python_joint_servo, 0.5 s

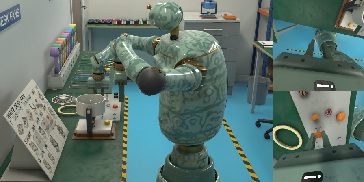R joints 95 66 -96 123 109 -96 7, 423 -290 55, 1 0 -100, -99 16 -1, 23. L joints 117 50 -82 131 152 -121 114, 367 184 242, -1 -1 -100, -18 -98 1, 26. Torso joints 246. Base. Camera 577 1683 807, -17 -93 -33, -98 17 1
right.servo_j([1.649, 1.153, -1.683, 2.147, 1.900, -1.679, 0.114])
right.gripper.move(0.023)
left.servo_j([2.036, 0.878, -1.426, 2.289, 2.659, -2.116, 1.995])
left.gripper.move(0.026)
torso.move(0.246)
base.move(0.000, 0.000, 0.000)

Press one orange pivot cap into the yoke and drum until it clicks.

right.servo_j([1.902, 1.139, -1.623, 2.171, 2.270, -1.935, 0.252])
right.gripper.move(0.000)
left.servo_j([2.035, 0.878, -1.426, 2.289, 2.658, -2.116, 1.994])
